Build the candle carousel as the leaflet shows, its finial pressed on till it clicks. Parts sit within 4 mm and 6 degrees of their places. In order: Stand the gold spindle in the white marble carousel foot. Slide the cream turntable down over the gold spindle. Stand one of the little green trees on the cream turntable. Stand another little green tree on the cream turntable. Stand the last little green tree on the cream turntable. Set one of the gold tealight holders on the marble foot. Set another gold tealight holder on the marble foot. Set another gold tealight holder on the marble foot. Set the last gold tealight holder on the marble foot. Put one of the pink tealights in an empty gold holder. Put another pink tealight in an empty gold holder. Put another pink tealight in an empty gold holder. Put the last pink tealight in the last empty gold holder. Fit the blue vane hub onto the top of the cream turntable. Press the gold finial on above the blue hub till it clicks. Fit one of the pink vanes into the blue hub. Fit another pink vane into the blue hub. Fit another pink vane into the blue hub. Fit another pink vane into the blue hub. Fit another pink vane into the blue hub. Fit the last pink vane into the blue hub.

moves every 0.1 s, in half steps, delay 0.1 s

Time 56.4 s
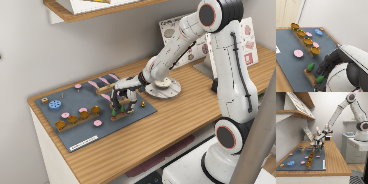C537 R488708499492600494411495545025t521543677i534589678m509590678r486557594l470555584e559565437

Rt500504500i500494500m500495500
Rt500504500i500494500m500495500
Rt500504500i500494500m500495500
Rt500501500m500495500
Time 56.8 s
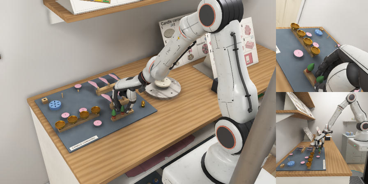C537 R488708499492600494411495545014t521547677i534582679m509584678r486557594l470555584e559565437

Rt500502499m500499499
Rt500506498i499497498m500498498r500500499l501500499
Rt501511497i499496498m500497498r500500496l501501496
Rt501512497i499495498m500496498
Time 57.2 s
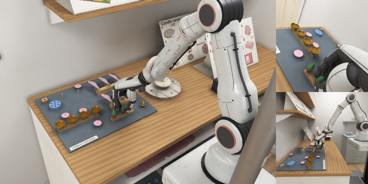C537 R488708499492600494411495545013t521547677i534581678m509583678r486557593l470555584e559565437

R502490498r500500496l501501496
R502478498t501510497r500500496l501501497
R502466500i498494498r500500496l501501497
R506458501r500501496l500501497
